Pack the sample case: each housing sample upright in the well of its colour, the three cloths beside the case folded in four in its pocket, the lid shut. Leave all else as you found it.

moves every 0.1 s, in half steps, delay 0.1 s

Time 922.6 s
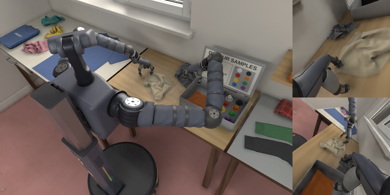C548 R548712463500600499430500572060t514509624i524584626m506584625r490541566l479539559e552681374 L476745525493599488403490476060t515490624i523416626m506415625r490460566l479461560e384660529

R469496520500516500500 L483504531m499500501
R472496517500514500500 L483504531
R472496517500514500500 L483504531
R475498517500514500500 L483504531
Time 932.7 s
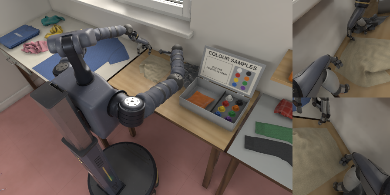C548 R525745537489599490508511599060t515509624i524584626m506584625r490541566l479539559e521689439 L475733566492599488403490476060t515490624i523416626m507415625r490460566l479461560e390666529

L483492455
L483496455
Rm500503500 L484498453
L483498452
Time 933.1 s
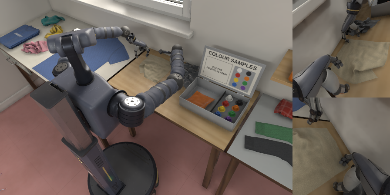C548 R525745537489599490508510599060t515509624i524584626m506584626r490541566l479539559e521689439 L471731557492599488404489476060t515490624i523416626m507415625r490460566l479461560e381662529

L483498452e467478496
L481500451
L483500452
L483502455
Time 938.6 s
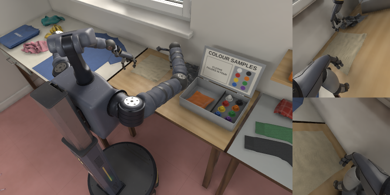C548 R525739535490599493519509598054t515513624i523582626m506582626r490540565l479539559e526686435 L448739539495599489406492466054t515487624i524417625m506418625r490460565l479461559e354659524

R489494489503516497500 L530494532503484497500t500501500m500501500
R486496489503516497500 L529494531506484497500t500501500i500501500
R483498489503516497500 L530498529506482497500t500501500
R480500489503518497500t500501500m500499500 L531500525504482499500t500499500
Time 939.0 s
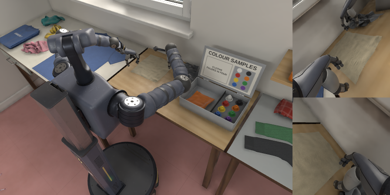C548 R522737533492600497533505594053t515513624i523581626m506581626r490540566l479539559e530687431 L456737547499600492412495453053t515487624i524419625m506420625r490460566l478461560e362658526

R477502489501520496500t500501500i500499500 L531502525504480499500i500501500
R476502487503520494500 L531502525507480499500m500501500
R473502488503518494500e500500500 L530502524507480499500i500501500
R473504488501518496500m500499500e496498507 L531502522504480499500
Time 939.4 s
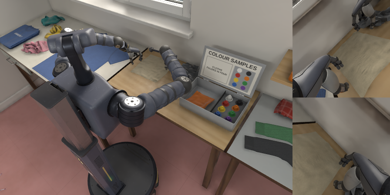C548 R517737531495600500544502590052t515513624i523580626m506580626r490540566l479539559e530688430 L462737552500600494418497442052t515486624i524420625m506420625r490460566l478461560e368658528

R476506487500518497500t500501500i500499500 L528506520504482499500i500501500
R479508490500516497500 L526510520506484500500
R482516490500512497500 L520516517504488499500
R486520492500508497500 L516520513503492500500e528508503
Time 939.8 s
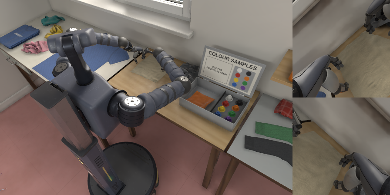C548 R512739528498600501556500583050t515514624i523580626m506579626r490540566l479539559e529689431 L468739557502600498428500431051t515486624i524421625m506420625r490460566l478461560e376661529

R490518493500506497500 L511518508
R496512496 L507512504500498500500
R499514499 L501514501500498500500
R500516500 L500516500
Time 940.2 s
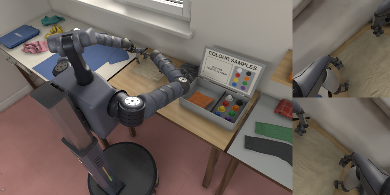C548 R510742527499600502559499580050t515514624i523580626m506579626r490540566l479539559e528691431 L470742559502600499430500429051t515486624i524421625m506420625r490460566l478461560e380662529

R500518500 L500518500
R500518500 L500516500
R500516500 L500514500
R499510499 L500510500
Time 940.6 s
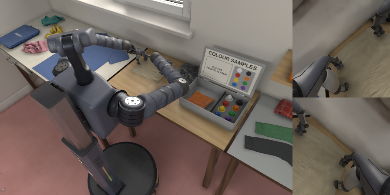C548 R510746527500600501559499580050t515514624i523580626m506579626r490540566l479539559e527692431 L470746559502600499430501429051t515486624i524421625m506420625r490460566l478461560e380663529

R500504500 L500506500
R500504500
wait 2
Rt501507499i500496499m500496499r500500499 Lt500491499i500504499m500504499r500500499l501500499
Rt501514498i500493499m500493498r500500497l501501498 Lt501483497i499508499m500508498r500500497l501500497
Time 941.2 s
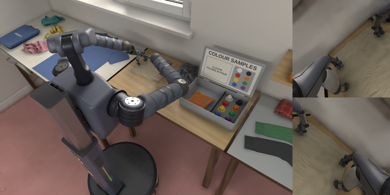C548 R510747527500600502559499581050t515514624i523579626m506579625r490540566l479539559e527693431 L471747559502600499430501429050t515486624i524421625m506421625r490460566l478461560e380664529

Rt501519497i500491499m500491498 Lt501477496i499511499m500511498
Rt501516497i499492499m500492498r500500497l501500497 L500504500i499509499m500509498r500500497l501500497
Rt500507499i500495500m500495500r500500497l500500498 Lt500493500m500505500r500500497l501500497
Rt500500501l500500498 Lt500501501i500503500m500503501r500500497
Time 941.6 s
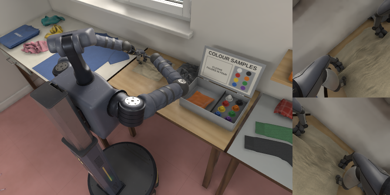C548 R510747527499600501559499581024t516531622i523571624m506570623r490540564l479540557e527693431 L471747559502600499430501429020t516466621i523431624m506431623r490460563l479461557e380664529

Rt499497501m500499501r500500498l500500498 Lt500504502i501501501m500501501l500500498
Rt500495502i500501501m500501501r499500500l501500500 Lt500506502i501499501m500499501r500499500l501500500
R500502500t500491502i500503501m500504501r500500502l500500502 Lt499510502i501495501m500495501r500500502l500500503
Rt500489502i500505501m500506501l500500503 Lt499513502i501493501m500493502
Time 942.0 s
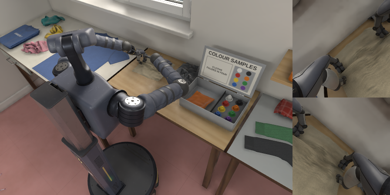C548 R510747527500600502559499580023t515531623i523569625m506568624r490540561l479540555e527693431 L471747559502600499430501429019t516467623i523433624m506433624r490460561l479461555e380664529

Rt499490501i501505500r500500502l500500503 Lt499512502i500493501m500493502r500500502l500501503
Rt499491501i501504500r500500502 Lt500511501m500495501r500500502l500500502
Rt499493501i500502500r500500502l500500502 Lt500509500i500499500m500496501r500500502l500500502
Rt500494500r500500502 Lm500496501r500500502
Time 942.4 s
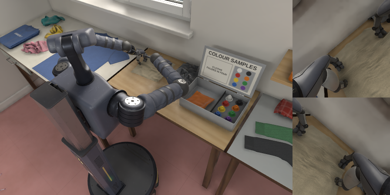C548 R510747527499600502559499581037t515522624i524574625m506573625r490540564l479539558e527693431 L471747559502600499430501429037t515478624i524426626m506427625r491460564l479461558e380664529

Rt500499500 Lt500503500i500502500m500499501
Rt500506500i500497500m500498500 Lt501494500i500502500m500501500
Rt501514498i500494499m500495499r500501498l500500498 Lt501485498i499506499m500505499r499499498l500500498
Rt502521496i499491498m500492498r500500497 Lt502478496i499509498m500509498r500500497
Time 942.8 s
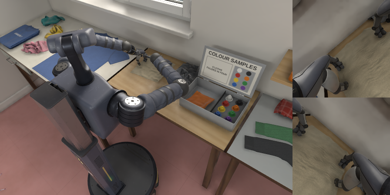C548 R510747527499600501559499581040t515519624i524574626m506573625r490540566l479539559e527693431 L471747559502600499430501429040t515482624i524427626m506427625r491460565l479461559e380664529

Rt502521495i499490498m500491498l501500497 Lt502479495i499509498m500510497l501500497
Rt501512497i499494499r500500497 Li500507498m500507498r500500497l501499497
Rt500501500m500498500r500500497l501501498 Lt500497500i500503500m500503500r500500497
Rt499496502i500500501r500500498l500500499 Lt499503502m500500501r500500498l500500499
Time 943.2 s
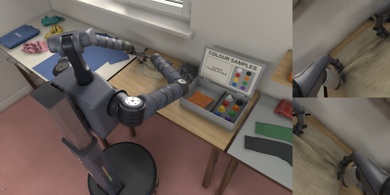C548 R510747527499600501559499581008t517541620i523564624m506564623r490540563l479539557e527693431 L471747559502600499430501429008t517459620i523437623m506437622r490460562l479461556e380664529

Rt499491503i501502501m500503501r500500501l500500501 Lt498509503i500497501m500497502r500500502l501500501
Rt499489503i501503501m500503502r499501504l500499503 Lt498512503i501496501m500496502r500500504l500501503
Rt499489502i501503501r500500504l500499504 Lt499511503i501496502m500496502l500501503
Rt499494502i501501501m500500501r500500502l500500502 Lt499507502i501499502m500498502r499500503l500500503
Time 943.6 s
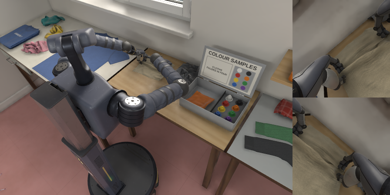C548 R510747527500600502559499581016t516534623i523565624m506566624r490540563l479540557e527693431 L470747559502600499430501429015t516466622i523436624m506436624r491460563l479461557e380664529

Rt500498501i500502501m500501501r500500502l500500501 Lt500499501i500499501m500499501
Rt500505500i500499500m500499500r499500500 Lt501492498i500502499m500503499r500500499l500499499
Rt501510498i499496499m500496499r500500497l500500498 Lt501491498m500503499r500500497l500500497
Rt501516496i499492498m500493498r500500497l501500497 Lt501489497i499504498m500505498
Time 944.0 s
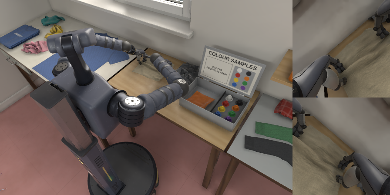C548 R510747527500600502559499580020t515531624i524566625m506566625r490540565l479539559e527693431 L470747559502600499430501429016t515466623i524435625m506436624r490460565l479460558e380664529

Rt502516494i499492497m500492497r500500497 Lt501488496i499506498m500506498r500500497l501500498
Rt501514495i499492498m499493498r500500497l501501498 Lt501487496i499506499m500506498r500500497l501499498
Rl501501498 Li499505499m500505499l501499498
Rm500496498r500500497l500500498 Lt500492497i500504499m500504499r500500497l500500498
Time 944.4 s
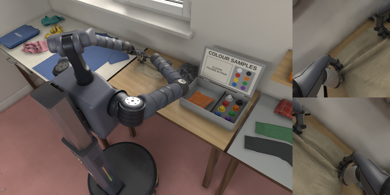C548 R510747527500600501559499580000t516545620i523560623m506559623r490540562l479539556e527693431 L471747559502600499430501429000t517456620i523440623m506441622r490460561l479460556e380664529

Rt501509496i499494498m500495498r500501497l500500498 Lt501492497i500506499m500505499l500500498
Rm500494498l500500498 Lt501491497r500499497l500500498
Rt501509496r500501498l500501498 Lm500505498l500499498
Ri500493498r500501498l500501498 Lt501489496i499507498m499506498
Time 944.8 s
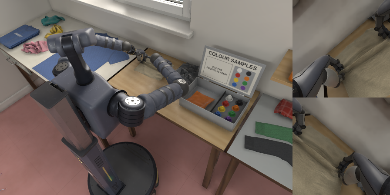C548 R510747527500600502559499581000t516545620i523559624m506559623r490541558l479540553e527693431 L471747559502600499430501429000t517455621i523441624m506442623r490460558l479460553e380664529

Rt501510496 Lm499507498r500499499l500499499
R501500499l500501499 L500500500l500499499
R500496500m500494498r499501499l500501499 L500498500t501489495r500499499
R500490500t501511496 L500492500t501488495i499508498m500507497r499499499
R500482500i498493498 L500484500r499498499
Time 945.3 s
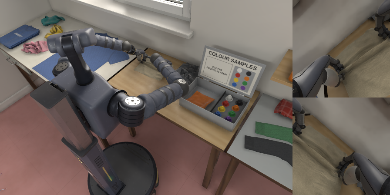C548 R510747527500600501559499580000t517545621i524559624m506558624r490542556l478541551e527693431 L470747559502600499430501429000t517455621i523441624m506443624r490458556l478458551e380664529

R501476499i498492498m499493497r500501500 L500476500501500499500
R499472499504500499500 L500470500504500496500t501487495
R499472499507500496500t501512495 L499470499507500493500i498508497m499507497e484486499
R499470499511500491500i499491497m500493497 L497470497508500491500
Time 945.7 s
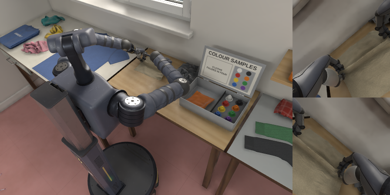C548 R510742527500600503559498581000t516545621i523559625m506558624r490543556l478542551e528691431 L471742559503600500430502429000t517456622i524441625m506443624r490457556l478458551e379663529

R499470499513500490500e511486494 L499470496510500490500m500508497
R497470497513500490500 L497470497511498489500t501487494i499509497
R497470494514502489500 L497470497513498487500t501486494
R497472494518502487500 L496472496515500484500
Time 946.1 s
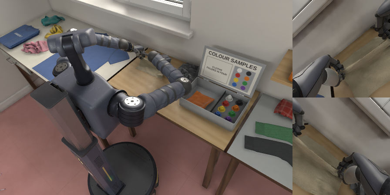C548 R510736527507599511559487580000t516545621i523559625m506558624r490543556l478542551e530689430 L470736559510599508431513429000t517456622i523441625m507444624r490457556l478458551e374661529

R496472496521500484500 L496472496520500483500m499508496
R496472496522500483500 L496472496522500480500
R497472494524500481500 L496472496522500477500i498509497
R497474494527500481500 L496474496522500477500
